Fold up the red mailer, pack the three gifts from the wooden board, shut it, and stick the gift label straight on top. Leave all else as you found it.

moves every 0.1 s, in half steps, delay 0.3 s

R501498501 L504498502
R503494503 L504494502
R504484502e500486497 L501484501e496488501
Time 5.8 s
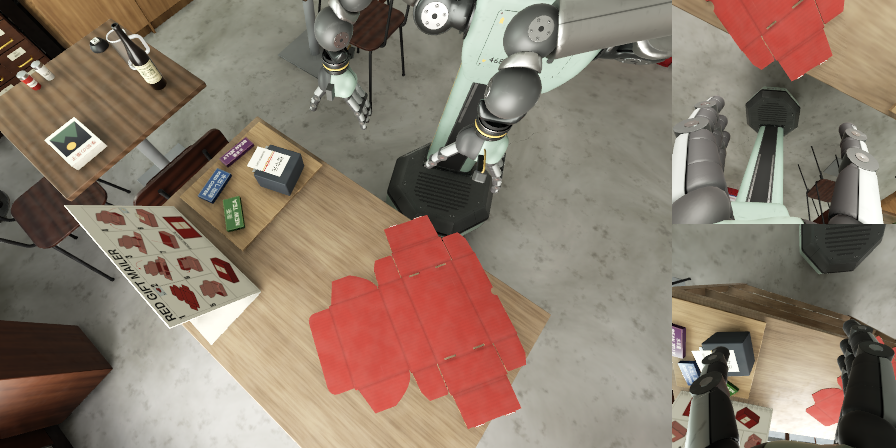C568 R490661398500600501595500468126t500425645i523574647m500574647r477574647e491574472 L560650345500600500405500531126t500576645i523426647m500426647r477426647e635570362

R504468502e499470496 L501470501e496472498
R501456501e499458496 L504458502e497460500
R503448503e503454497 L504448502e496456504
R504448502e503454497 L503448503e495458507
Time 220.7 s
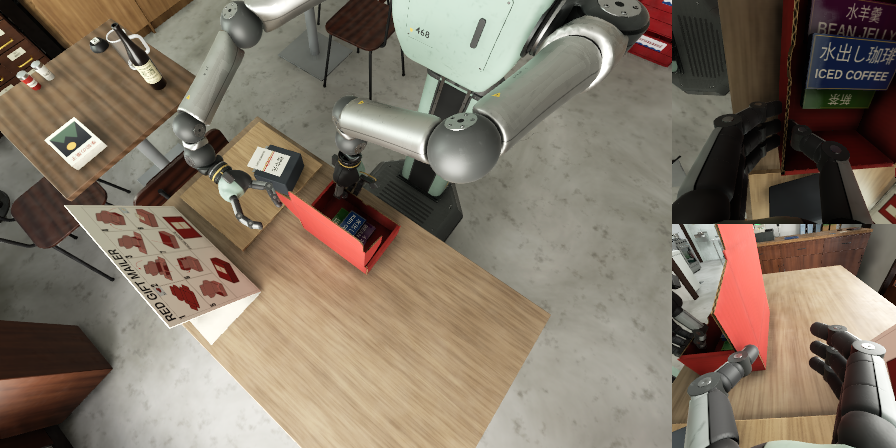C568 R441686337573534441436503423060t500461645i523538647m500538647r477538646e433625439 L492704360491599489438486423000t500506643i523491646m500491645r477491646e540593321

R568492509t500497501
R563490489t500496501
R549488477t500495501
R535488473t500495501
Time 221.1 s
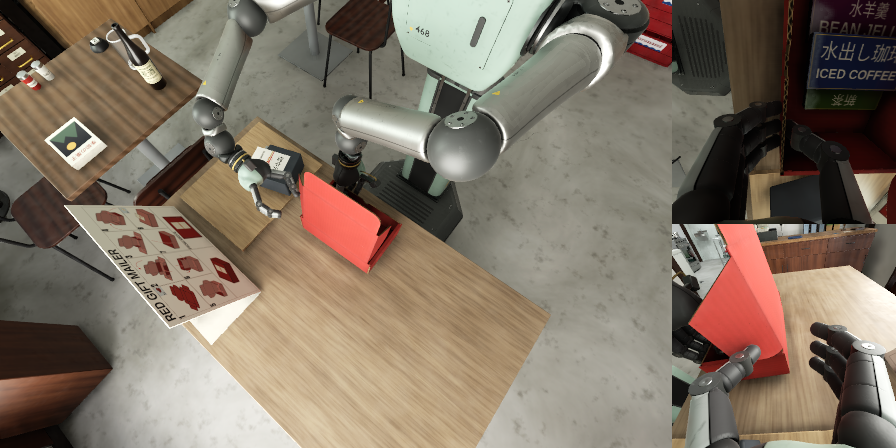C568 R454685345572535440436503423057t500463644i523538647m500538647r477538646e434630455 L492704360492599489438486423000t500506643i523490646m500491645r477492646e540593321

R519492483t500495501
hold
Rt500498500
hold
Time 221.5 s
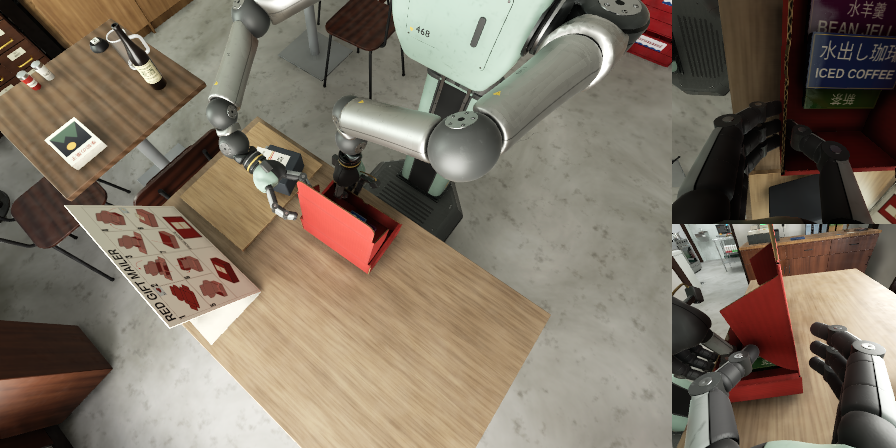C568 R463683342573535441436503423059t500461645i523538647m500538647r477538646e435632455 L492704360491599489438486423000t500506643i523490646m500491645r477492646e540593321

R506496497
R509494486t500500499
R513492475 Lt500477485i500517492
R514490465t500501500
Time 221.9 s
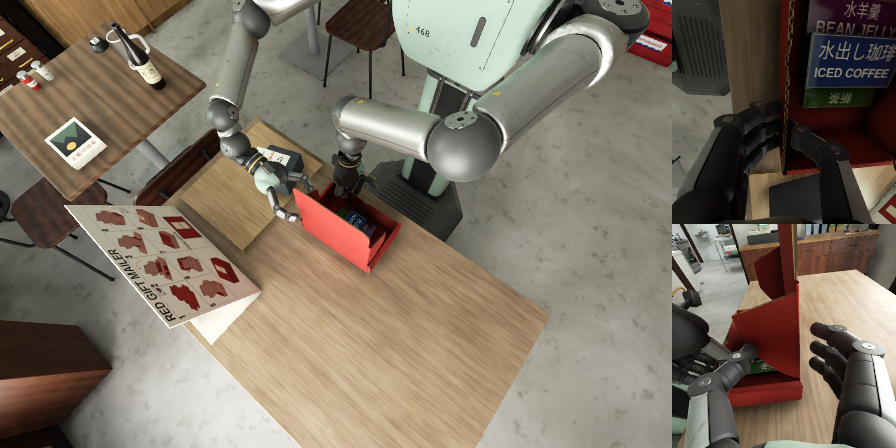C568 R465683340573534441436503423062t500458645i523538647m500538647r477538646e435633455 L492704360492599489438486423000t500506643i523490646m500491645r477492646e540593321

R515490457t500501500
R509492457
R503494465t500502500e502494460
R497494470e502490469
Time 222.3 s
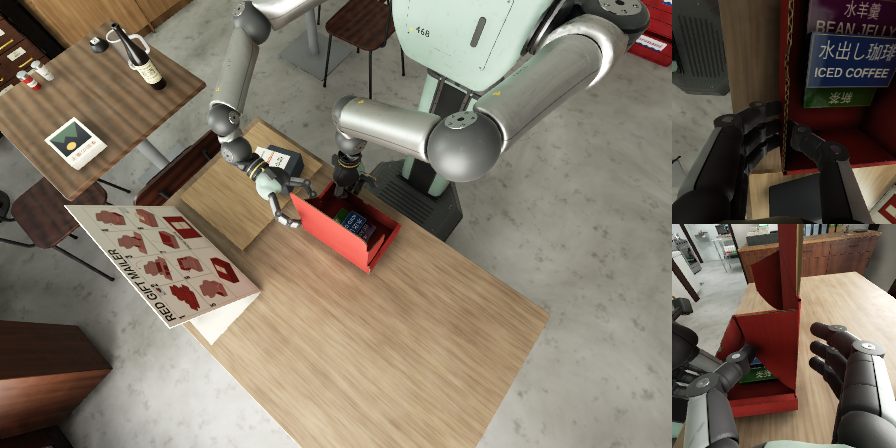C568 R467681334573534441436503423062t500458645i523538647m500538647r477538646e435633451 L492704360492599489438486423000t500506643i523490646m500491645r477492646e540593321

R496496474t500503500
R495498480
R496498487
R499498493t500503500
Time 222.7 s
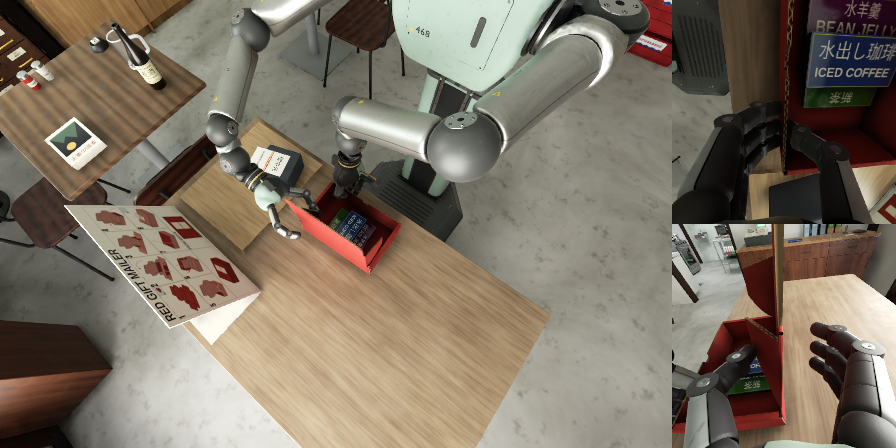C568 R466681327573534441436503423062t500458645i523538647m500538647r477538646e436632442 L492704360491599489438486423000t500506643i523490646m500491645r477492646e540593321

Rt500504500
hold
hold
R504490504491496508500
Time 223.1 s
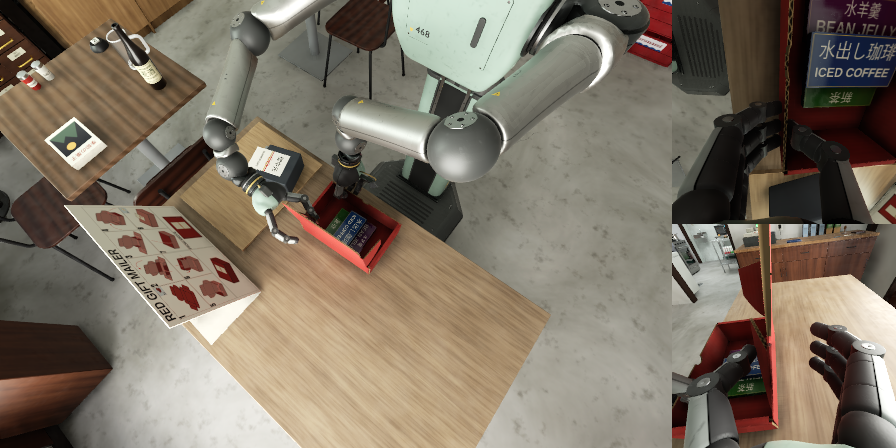C568 R465681324573534441436503423061t500459645i523538647m500538647r477538646e436632439 L492704360491599489438486423000t500506643i523490646m500491645r477492646e540593321

R505480506479490516500
R508472509471486524500
R511468509466482528500
R511468509463480531500
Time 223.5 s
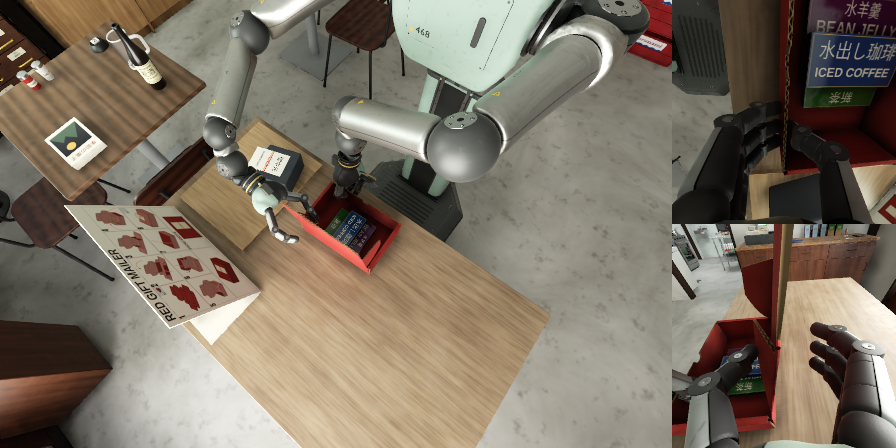C568 R465680324573534441438496422060t500461645i523538647m500538647r477538646e436632439 L492704360492599489438486423000t500506643i523490646m500491645r477492646e540593321

R511470509460480531500
R511474509460480531500
R510476508460482531500
R512478508460482531500
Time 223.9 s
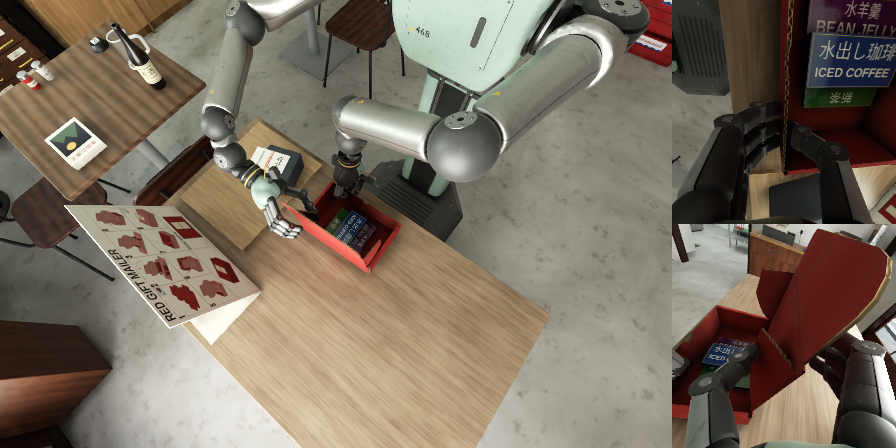C568 R467673326573535442454463420060t500461645i523538647m500538647r477538646e434628442 L492704360492599489438486423000t500506643i523490646m500491645r477492646e540593321

R512478511460482531500e491478508
R514480509459480532500t500501500
R515482511459482532500
R515486513459482532500
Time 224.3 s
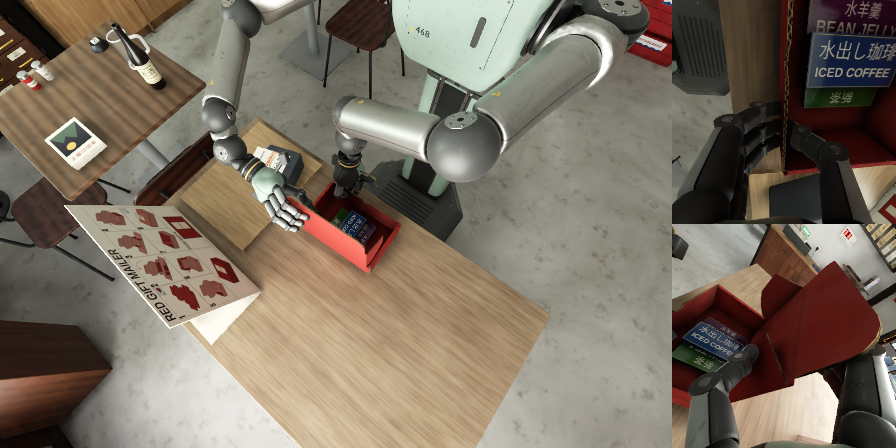C568 R468668328574534442477431431060t500461645i523538647m500538647r477538646e432624445 L492704360491599489438486423000t500506643i523490646m500491645r477492646e540593321

R513490515459480532500
R511490512459482532500
R509494510457482533500i500498499
R508500512456480537500m500498499r500499500
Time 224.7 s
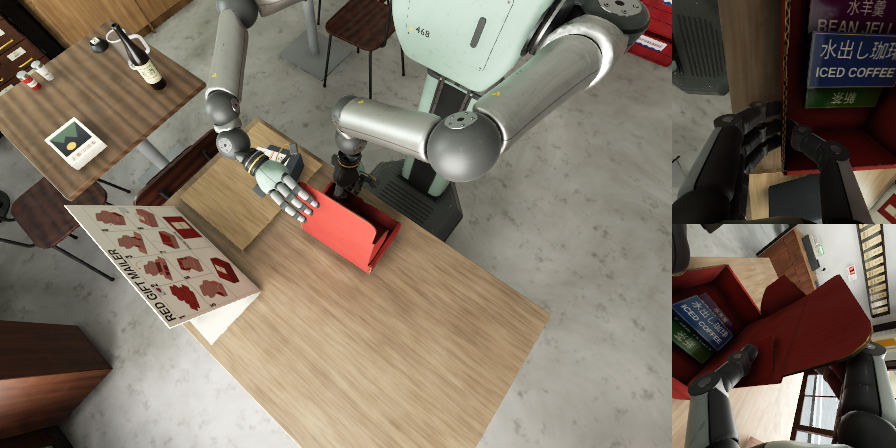C568 R472666331574534442504411454062t500459645i523539647m500538647r477538646e431621449 L492704360491599489438486423000t500506643i523491646m500492645r477493646e540593321

R505504512453480537500t500509499i500493500m500496500r500496500
R506512513453480537500t500516497i500488499m500493499r500493499
R508522515454480536500t500520496i500486499m500492499r500491499e497488503
R506530513462482532500t500514497i500488499m500495499r500495499e499494499
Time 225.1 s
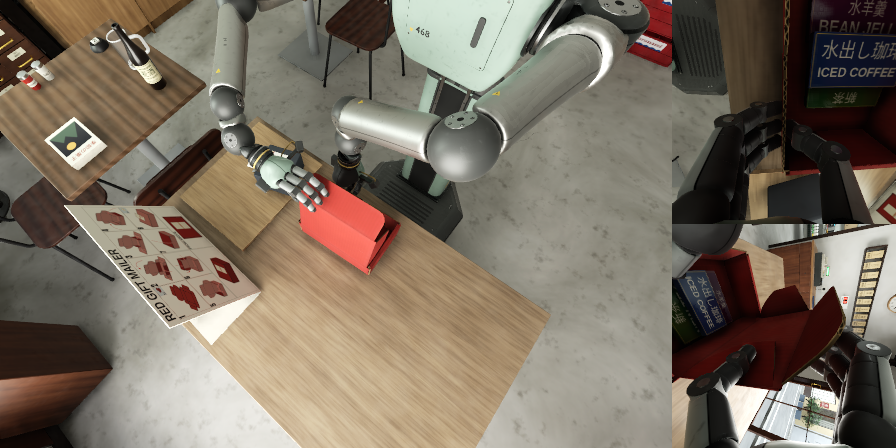C568 R474666334574534442530406483062t500457645i523544646m500537646r477537646e430619452 L492704359491599489438486423000t500507644i523491646m500492645r477493645e540593321

R505536512468486527500t500508499i500488499m500495500r500495500e501506499
R508544509481492517500m500495500
R505548506493496507500t500497502m500496500r500498501
R503544503504500499500t500495502i500497500m500497500r500497500
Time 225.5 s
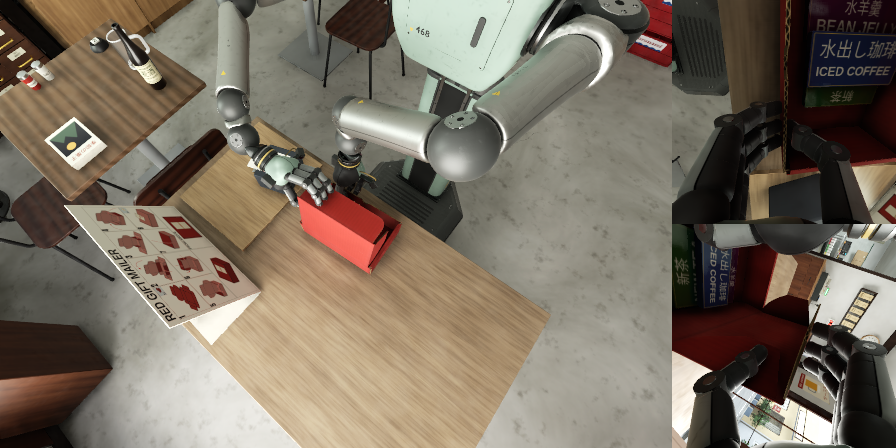C568 R475671337574534442551415515041t500473642i523538646m500532646r477530645e430617453 L492704360491599489438486423000t500507644i523491646m500492645r477493646e540593321

R503536500512504495500t500494502r500495500
R504514499t500495501i500501500m500499500
R504494502t500495501i500501501r500495500
R504476502504502499500
